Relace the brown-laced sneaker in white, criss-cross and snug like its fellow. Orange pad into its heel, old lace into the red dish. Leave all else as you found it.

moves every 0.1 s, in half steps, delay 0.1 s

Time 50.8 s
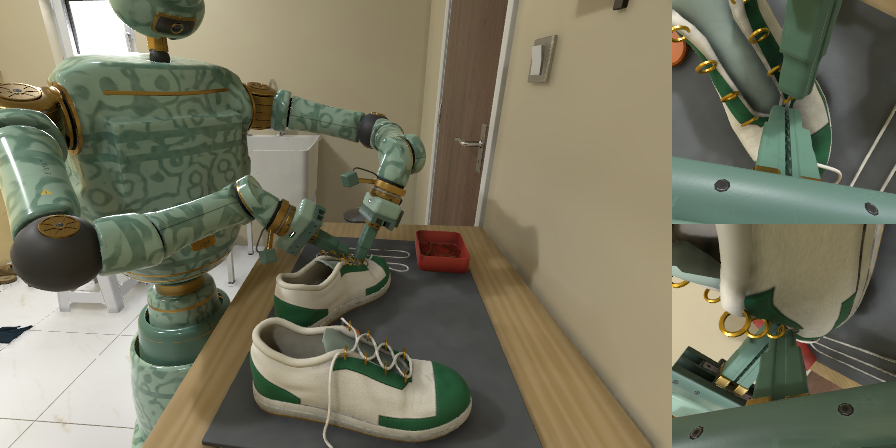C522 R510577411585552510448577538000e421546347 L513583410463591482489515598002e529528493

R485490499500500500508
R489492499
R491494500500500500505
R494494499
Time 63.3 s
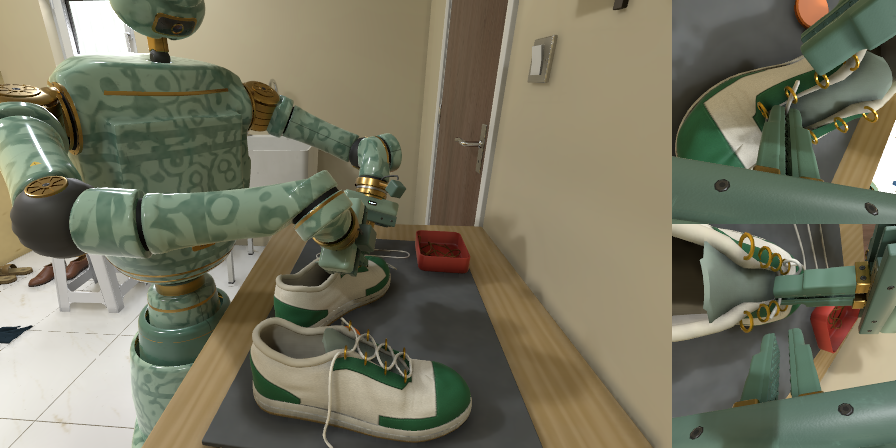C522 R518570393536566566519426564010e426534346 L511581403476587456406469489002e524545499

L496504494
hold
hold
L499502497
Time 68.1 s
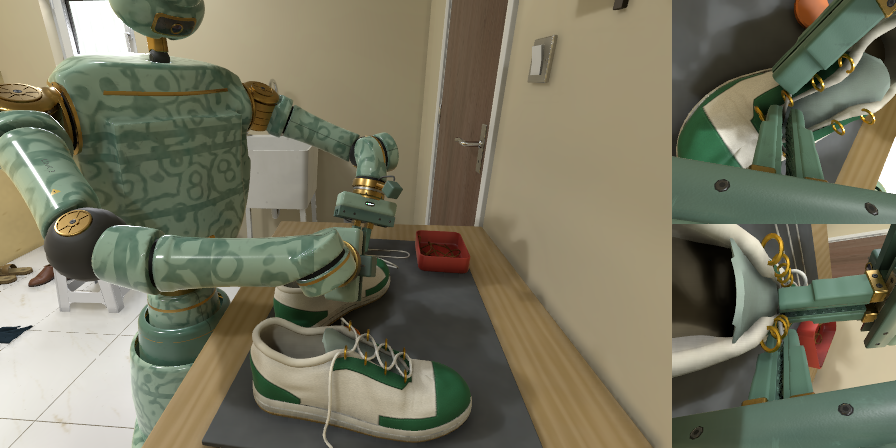C522 R518577396534547581509412547002e427545352 L511581402479588458404473491005e524544497

R498496495
R498494486
R501488476499502502500 L498496499
R503482472494506504500 L498482499499500497500
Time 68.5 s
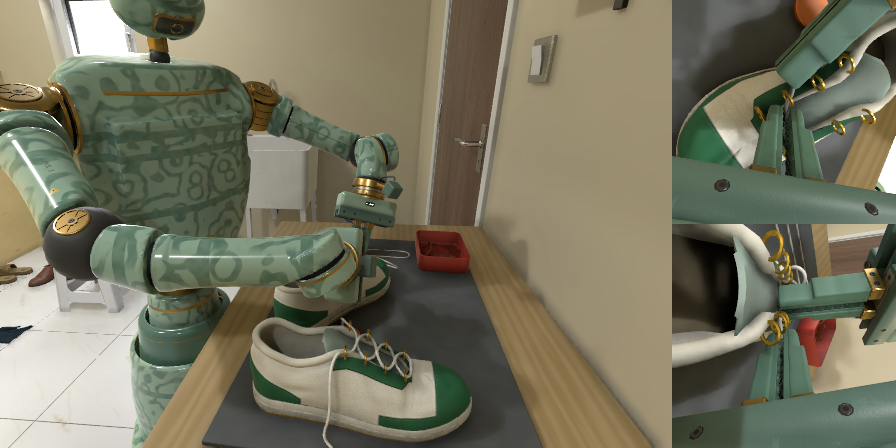C522 R518576394534547581509412548002e427545352 L511581402479588458404473491005e524544497

R504476471489510503500 L501466489497498492500
R504474471487512504500 L507460470496494482500
R507474465484514505500 L511462452494492477507
R508476459481516506500 L515466440491492473500
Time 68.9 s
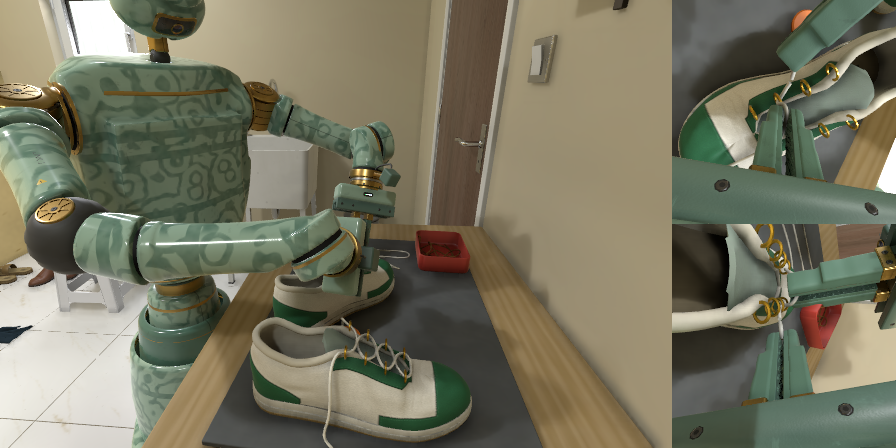C522 R520571387539556573516418554002e425539347 L512574397490589455402483489013e526541492

R506482467487514504500 L510476454493494478500
R504490484492508503500e497478489 L506488476
L502498496499498497500
R499498502
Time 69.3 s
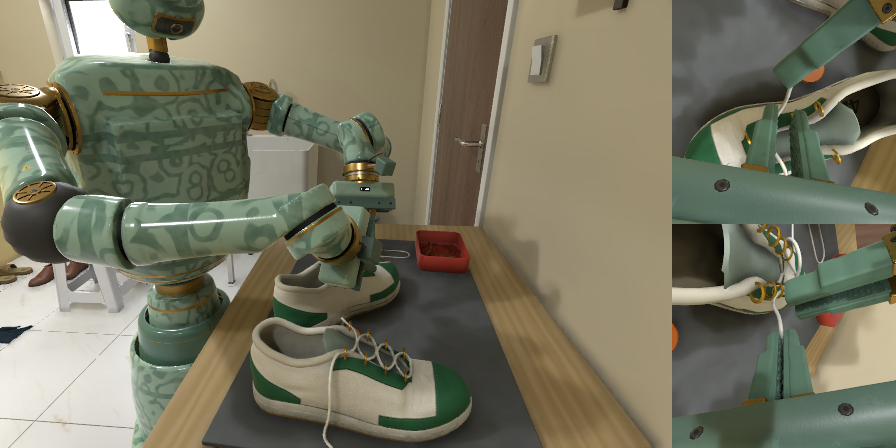C522 R521568383542562566522422559002e424534345 L514571390500588453401492486013e526539487

L499498502
L498498499
hold
hold
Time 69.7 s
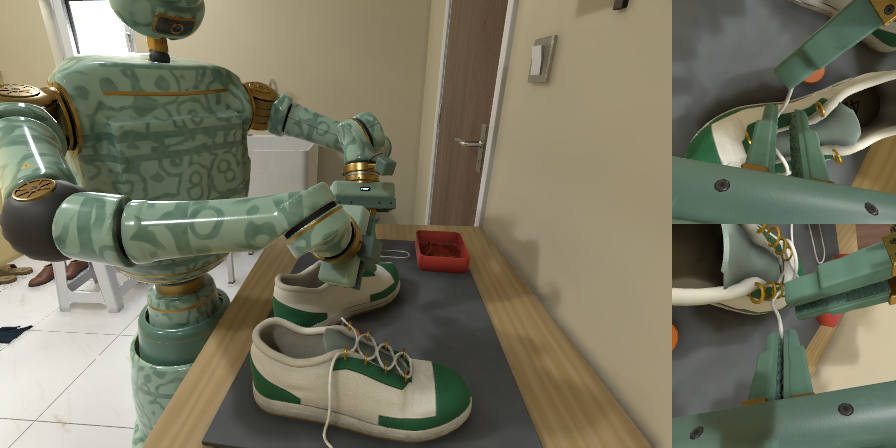C522 R520568383542562567521422559002e424534345 L514571390500588452401492486013e526539487

hold
hold
hold
R498500504
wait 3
R500494491496508503500 L501494494496510498500
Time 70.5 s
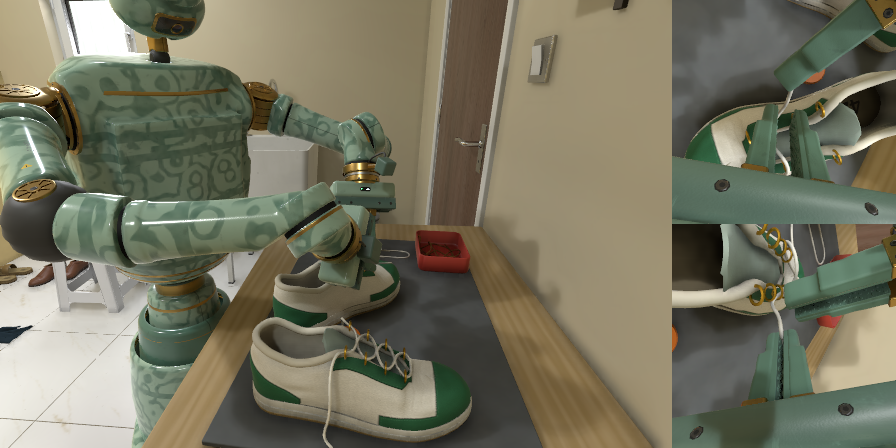C522 R520569383542562567521422559002e424534345 L514571390500588452401492486013e526539487

R501488480492518507500 L504488484495518497500
R499484475489524508500 L506484480494522499500
R498486477491522509500 L505484482494522499500
R498492486495514506500 L503490490496514500500
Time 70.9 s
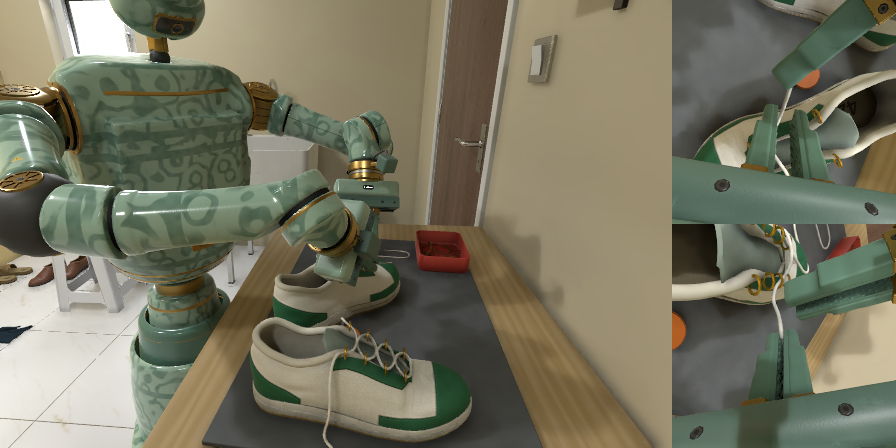C522 R520566379547567558532426559002e422530341 L515569387495586450400493499013e526538485

R500496496
hold
hold
L496510494487494500500e491532513
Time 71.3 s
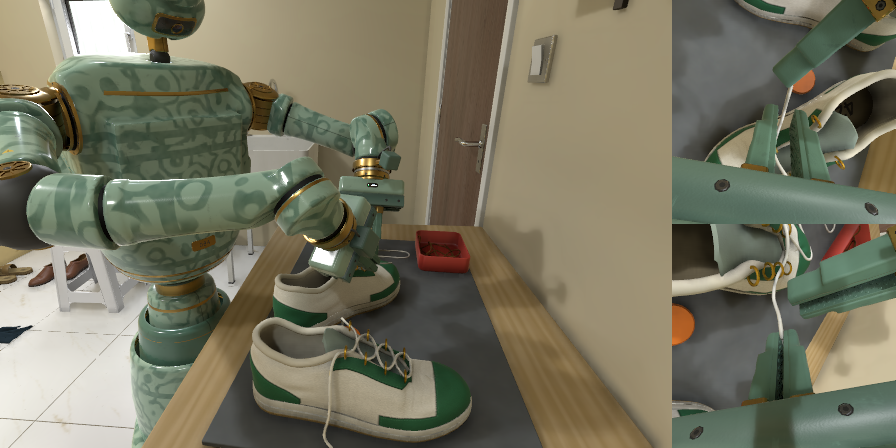C522 R521566378548569555536428559002e421529341 L515568386492586449400493503013e526538485

L495520488476488499500
L497524487480488499500
L497516487489494499500
L497510492
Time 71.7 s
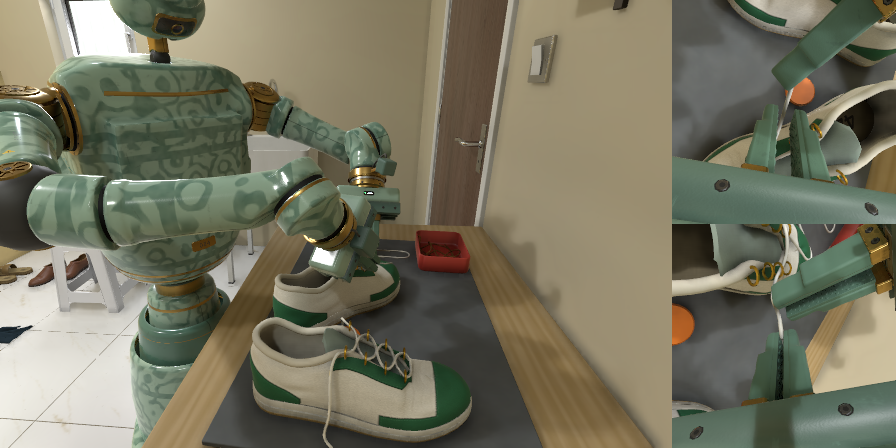C522 R521566378548569555536428559002e421529341 L515572384496579439400493497013e523546488

hold
hold
L499498502500500500487
hold
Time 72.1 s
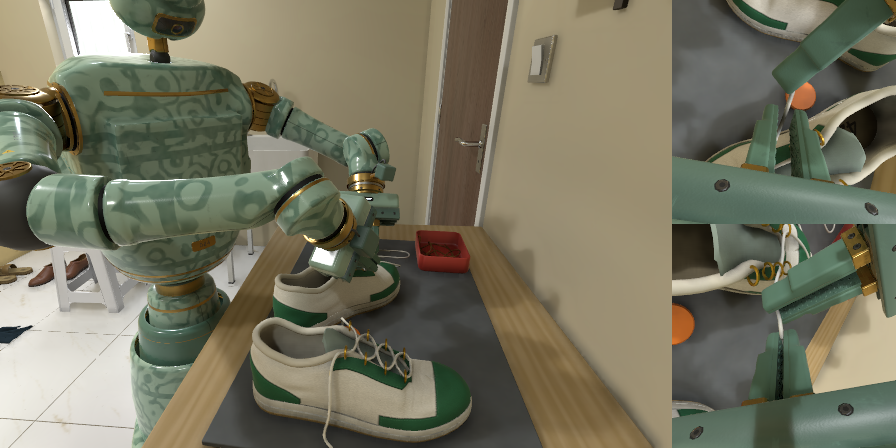C522 R521566378548569555536428559002e421529341 L514573383496578438400493497013e523547488

hold
hold
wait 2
R500498500498500499510
R500498500498500499508
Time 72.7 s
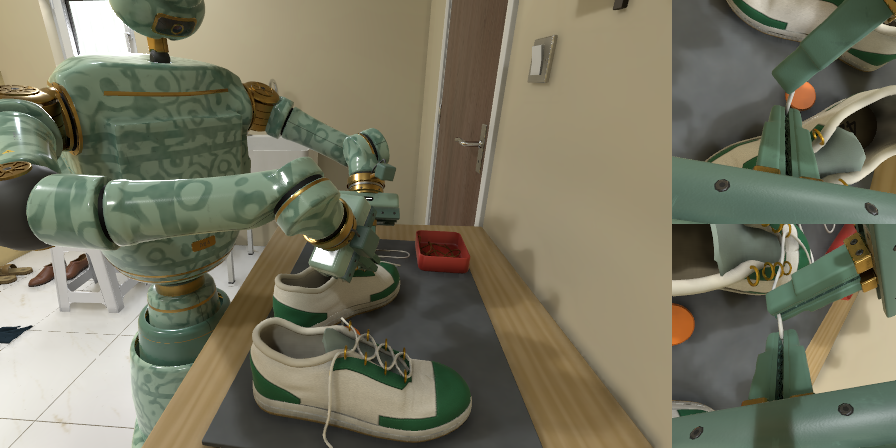C522 R521566378548569555536428559004e421529341 L514573383496578438400493497002e523546488

hold
hold
R495492493
R491480482
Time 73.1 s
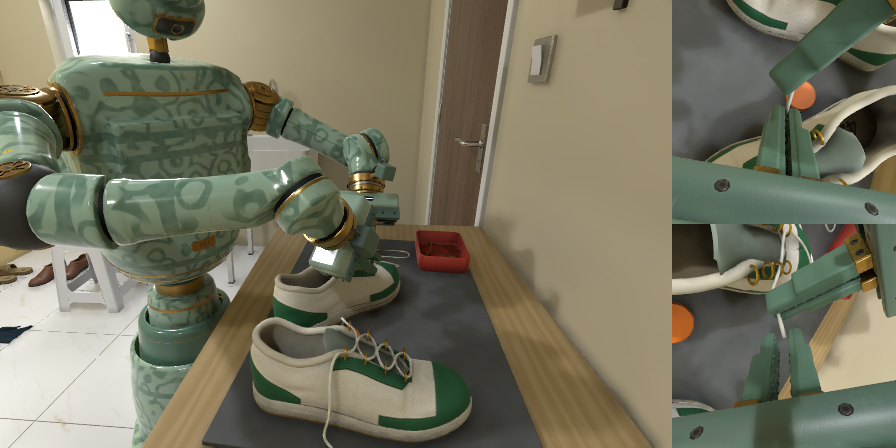C522 R520565377548569554536428559010e421528340 L514573383496578438400493497002e523546488

R490476479
R495486488
hold
R500498500
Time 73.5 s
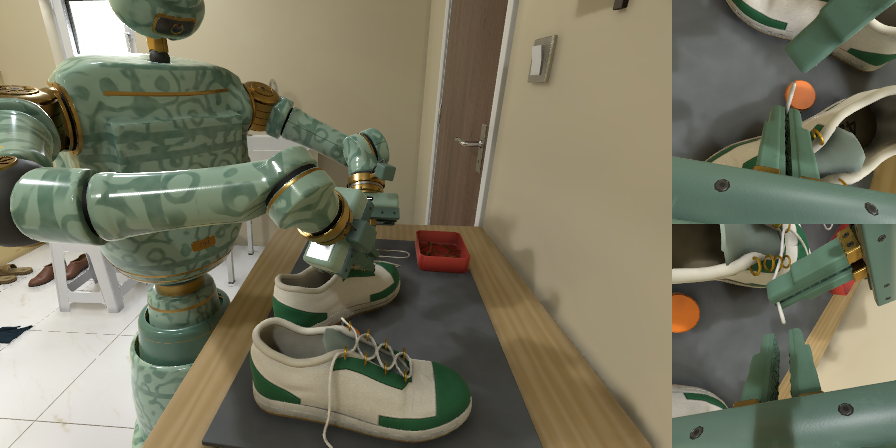C522 R519562375548569554536428559010e420527339 L514573383496578438400493497002e523546488

hold
hold
hold
R477500515471496483500 L497488501511516492500
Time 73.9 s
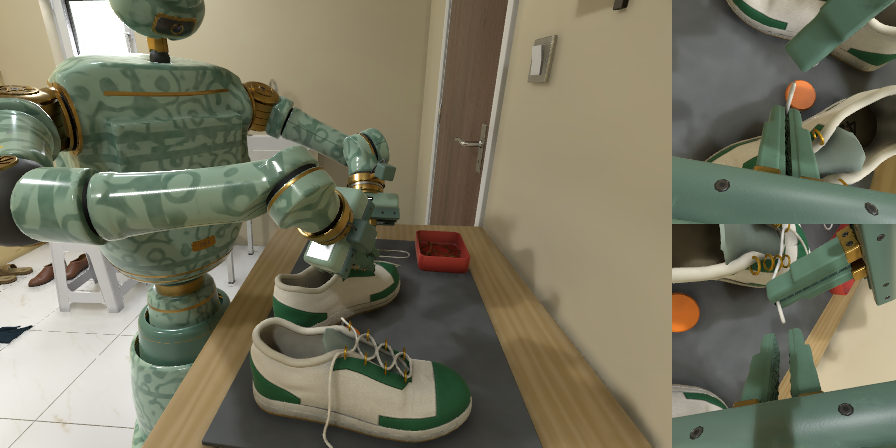C522 R519562374548569554536428559010e420527339 L514573383496578438400493497002e523546488

R455498531441492465500 L495478504521530486500
R442492542424486459500 L494470508527538482500
R443494545418482462500 L493472514529538483500
R449496546415478472500 L498476521529538483500
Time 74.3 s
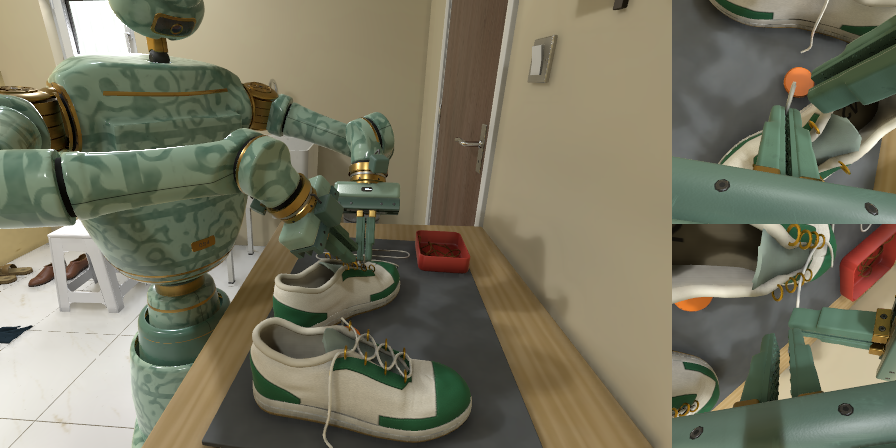C522 R509562382563574524514459590010e411520333 L514568385493588454402503521002e527535481

R453496543413476480500 L497482528526538484500
R458494539411474490500 L496484534526538484500
R462496539410472496500 L496488538527538482500
R467498537410470505500 L498492539530538482500
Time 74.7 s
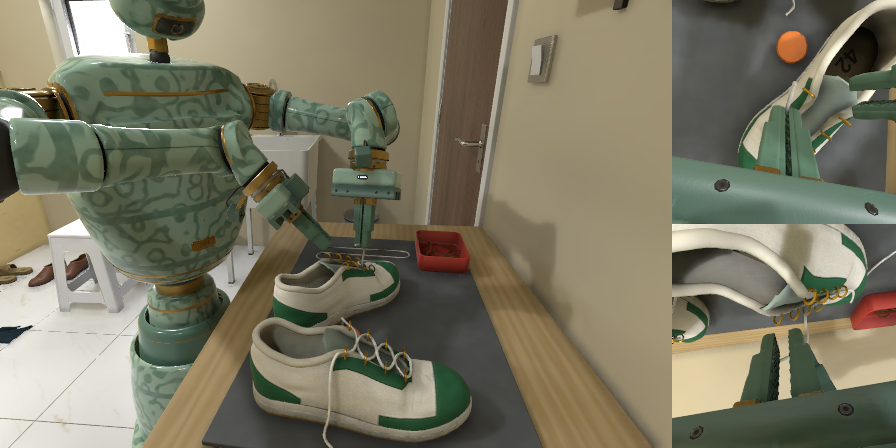C522 R500562391570571490494520598010e420512338 L514565392494596474413508548002e528523478

R471502535411470515500 L500500536529538483500
R476504533416470524500 L501508532527538482500
R479504532416468531500 L501516530527538482500
R484504530420466538500 L501520530527538482500
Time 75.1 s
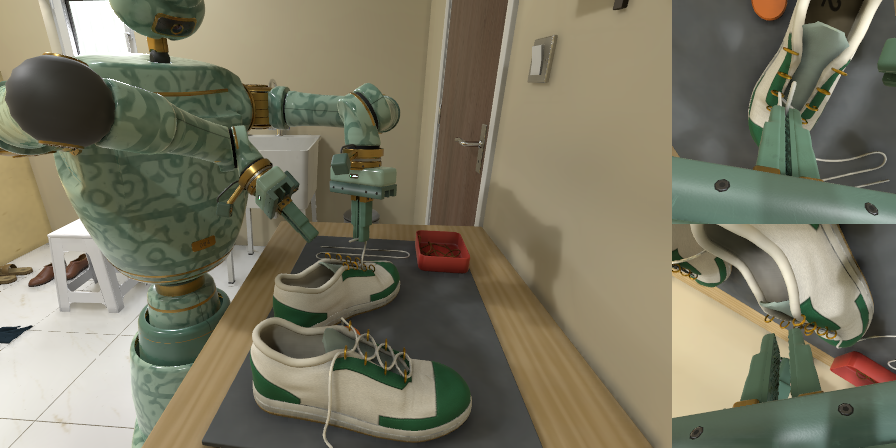C522 R494563398566565463469569566010e436500354 L514567399502600494430506571002e528515473

R490506529423466544500 L501520525527538482500
R496508525430466549500 L502520521526536484500
R501510521434468554500 L500522518523532485500
R507512517440468559500 L497524510518524487500
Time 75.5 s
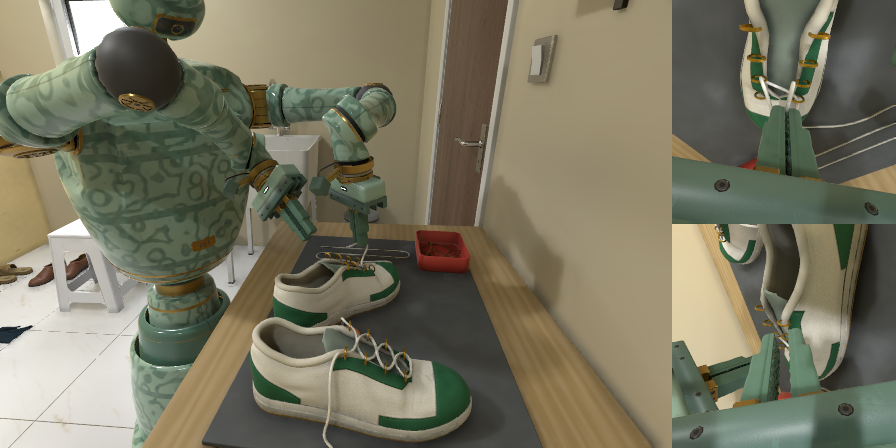C522 R493564403558562446438576520010e444494369 L515571403513599509449499586002e526510469

R511512517446468562500e524520553 L498520504512518490500
R519512516452470567500e521546533 L498512499506510496500
R523514512456472572500e520558531
R528516507466476570500
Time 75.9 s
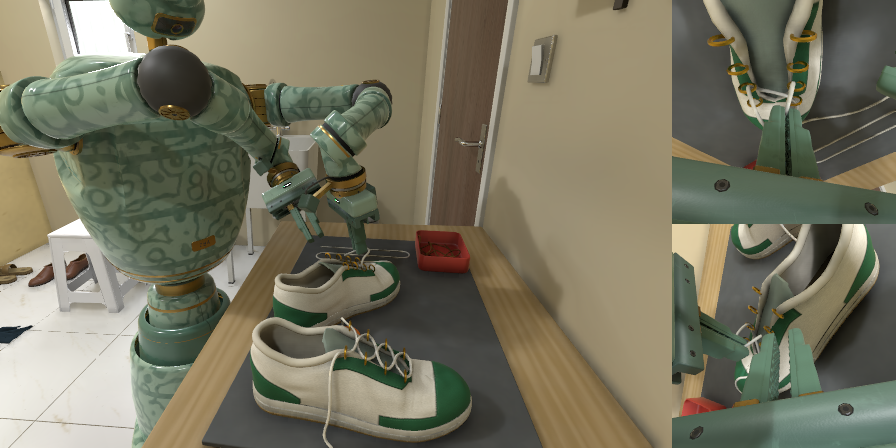C522 R497568406540562432409532476010e451501383 L515574404520597515459494591002e524509465

R529514506473480565500e514566530
R524508506479484550500e509582518
R510506503488490528500e504560506
R503502499
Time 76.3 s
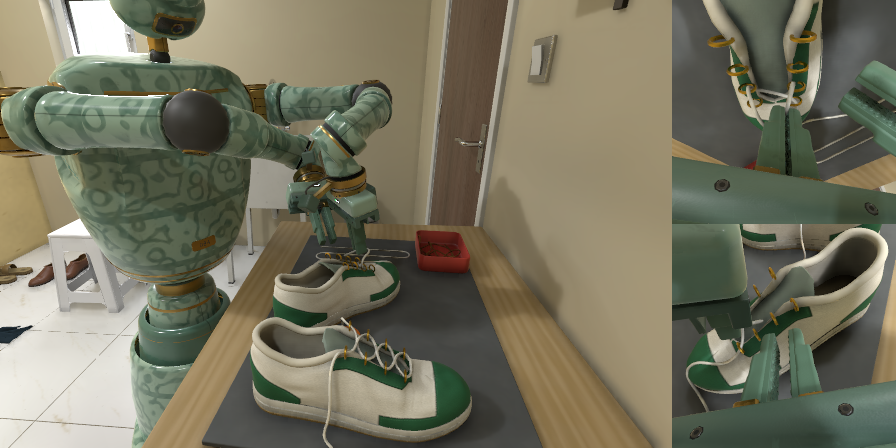C522 R501570407524563426407494464010e452515387 L515575404520597515459494591002e525509465

hold
hold
hold
hold
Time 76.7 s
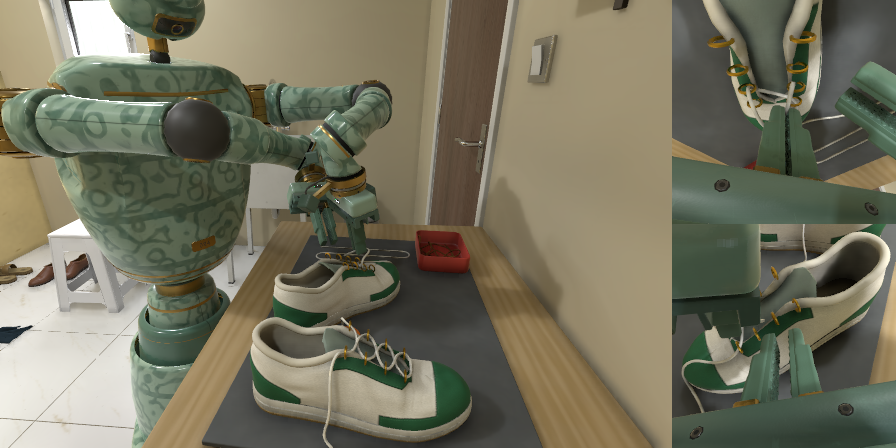C522 R501570407525562426407494463010e452515387 L515574404520597515459494591002e525509465

hold
hold
R497498501503500495500 L494502499
R495496502505500489500 L488504496
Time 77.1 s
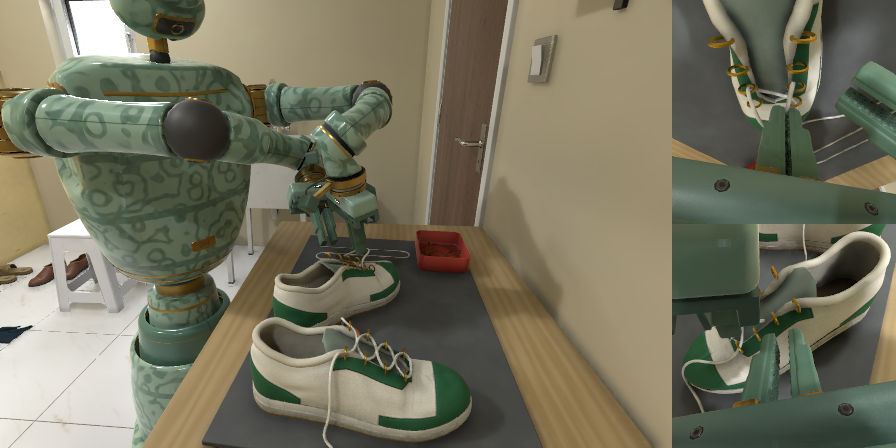C522 R501570407526563426407495463010e452515386 L514575404520597515459494591002e525509464

R490494502509498482500 L485502494
R486492502511496474500 L488500494500502500500
R483490502515496467500 L492500489504520502500
R483488502518498464500 L496502487507542504500
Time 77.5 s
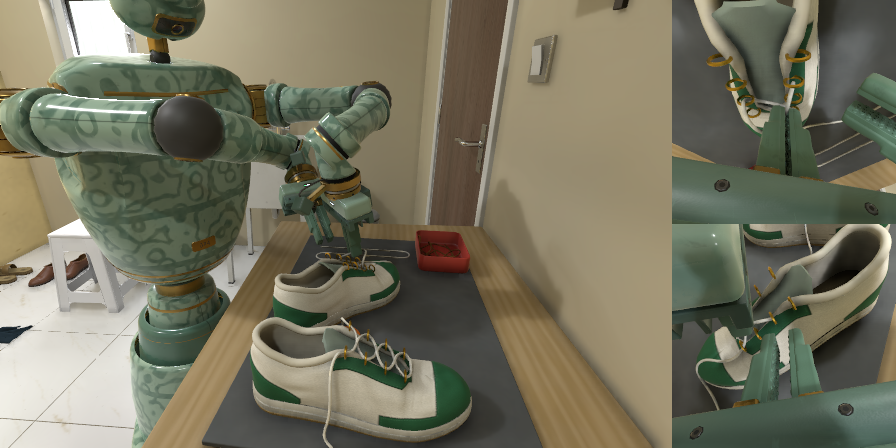C522 R499568407539563432409515462010e451513380 L512575402520597515464493593002e524509462

R481488502524500463500e484500453 L497500485507552504500
R482488500527500460500 L497500485506552505500
R482486500533500458500 L496500487504548509500
R485484499539498459500 L492504489499542515500e505510512
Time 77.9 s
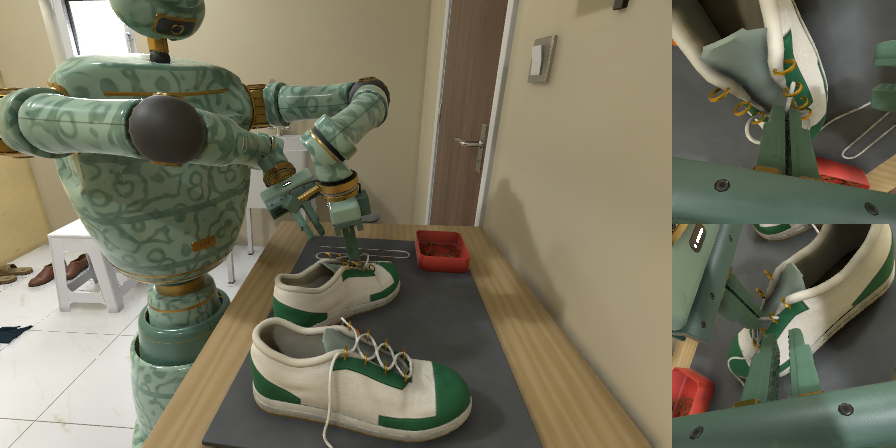C522 R495566407557561445418547467010e447513369 L511576399521597512500487599002e522507460

R488482496543496464500 L492506494486526527500e520532540
R492484494548494468500 L492506498474508538500
R496484491556488475500 L495506502470500545500
R504484488560480479500 L494504499470498545500
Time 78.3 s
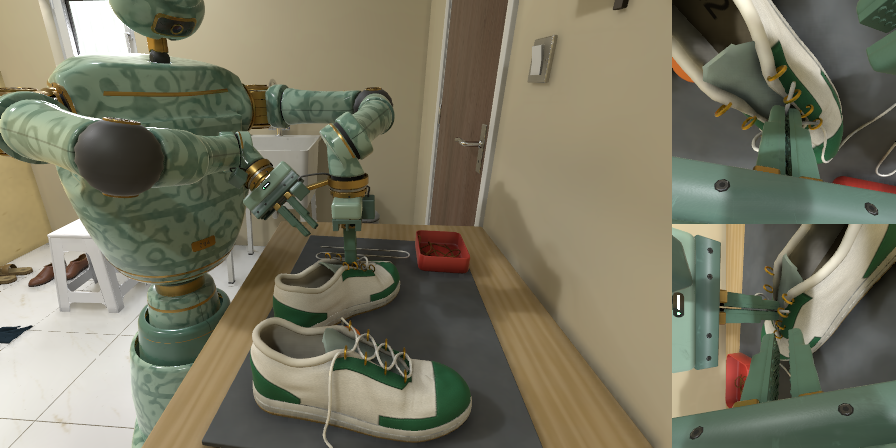C522 R494563406571561466431570483010e440519357 L510577398501600499512501599002e526513467

R510484485565468488500e373570401 L492502498472498546500
R514484485564458494500e361586420 L492502498473498544500
R511486488540470496500e403562457 L496500498484500528500
R505490494516486495500
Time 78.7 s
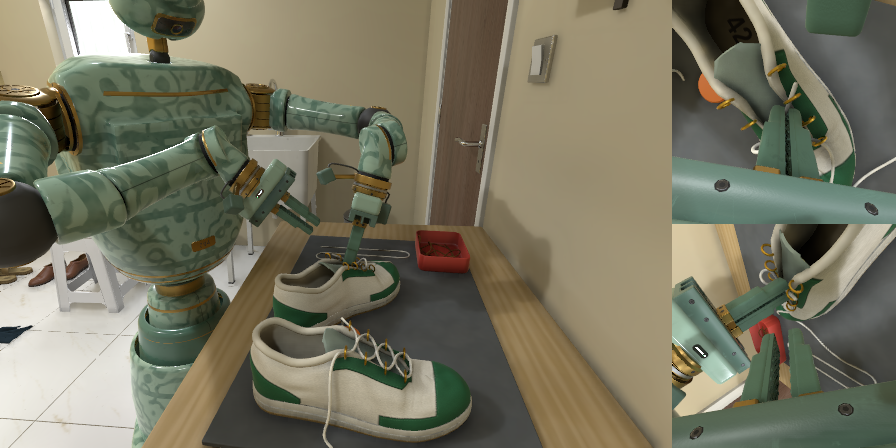C522 R496559403578561512438579502010e412535336 L508578397469593480507524597002e529525482

R502496501 L499498502499500502500
hold
hold
hold
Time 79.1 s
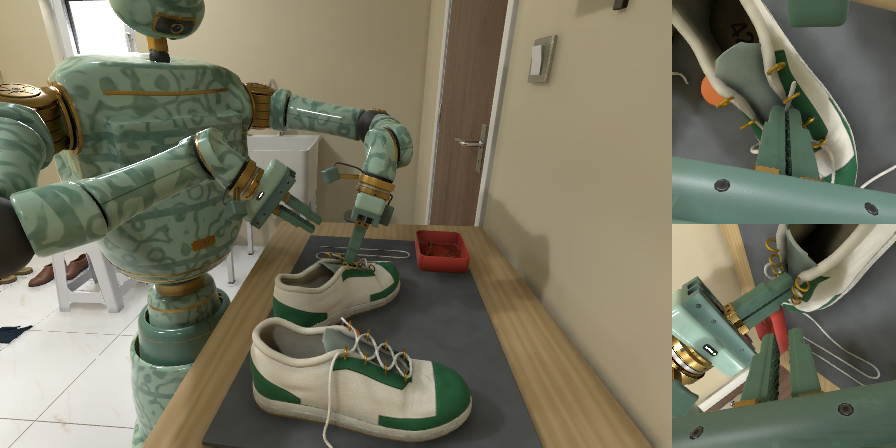C522 R496559403579560514439580501010e411536336 L508578397468592479507524597002e529525482

hold
R507516499502500496500
R515532497504500493500
R519540494505498491500
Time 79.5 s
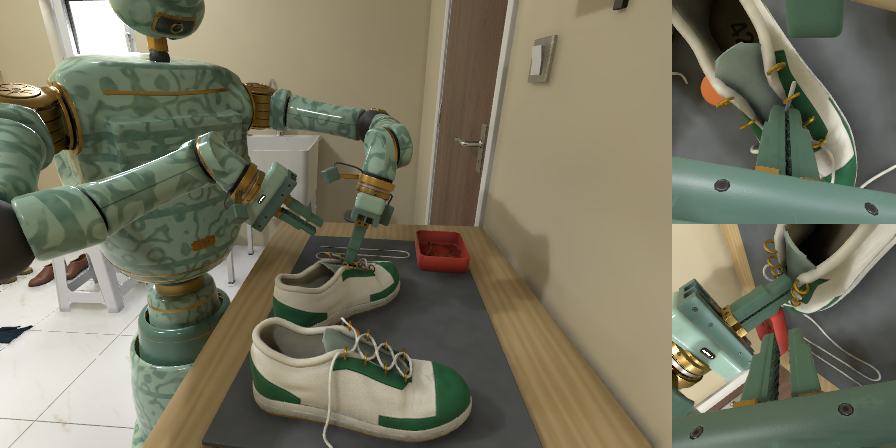C522 R498562402580558515441581502010e410539337 L508578398468593479507524597002e529525482

R519538494503498490500
R518536496503500490500
R518534496505500491500
R511522497
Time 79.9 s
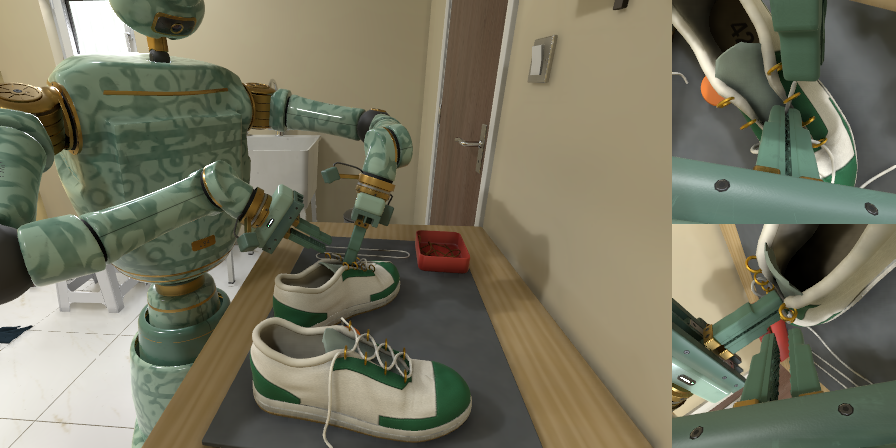C522 R502569401583553517446584504010e407545338 L508578397468593479507524597002e529525482

R503508499
hold
hold
hold
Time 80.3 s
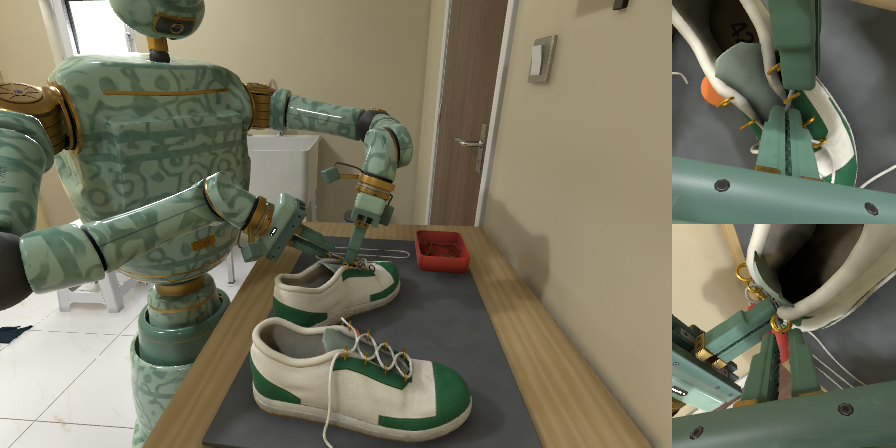C522 R503571401584552517447585504010e406547339 L508578398468593479507524597002e529525482

hold
hold
hold
R504500500496504498500
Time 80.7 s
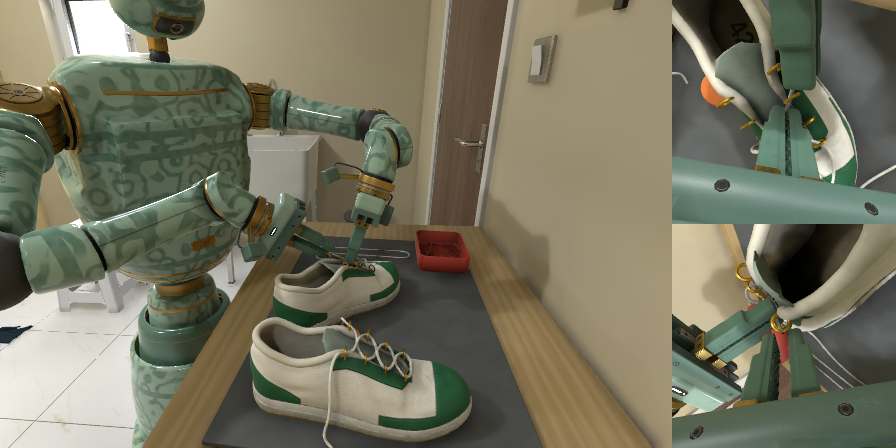C522 R503571401584552517447585505010e406547339 L508578397468593479507524597002e529525482

R508502497496506498500
R510504498
R509502500
hold
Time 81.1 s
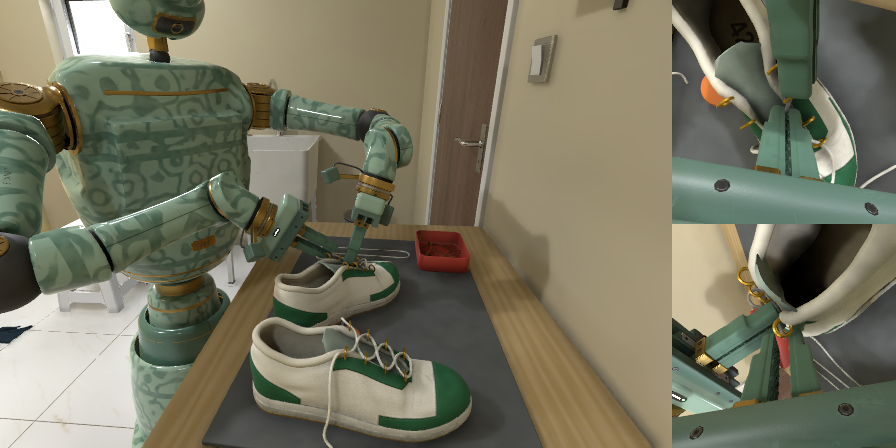C522 R504572401585551514448585505010e407548340 L508578398468593479507524597002e529525482

R502500501
R500500500498500499490
hold
hold
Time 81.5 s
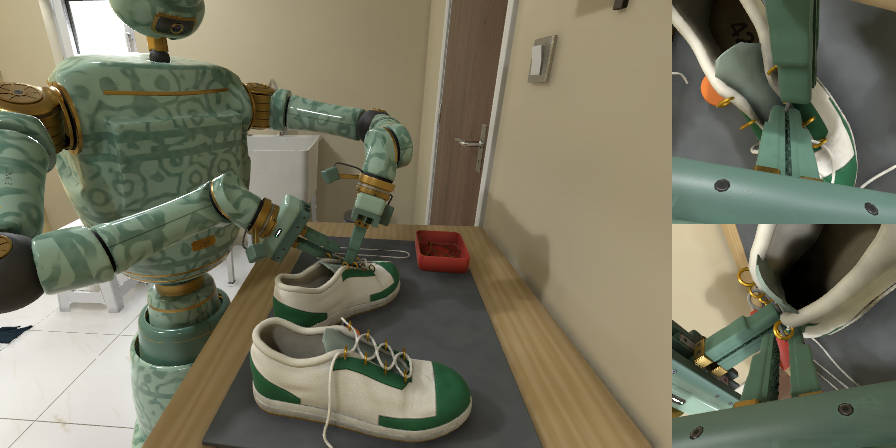C522 R505572401585551514448585504002e408549340 L508578397468593479507524597002e529525482

hold
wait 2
L498498499500500500510
L498498499500500500506
L499500502
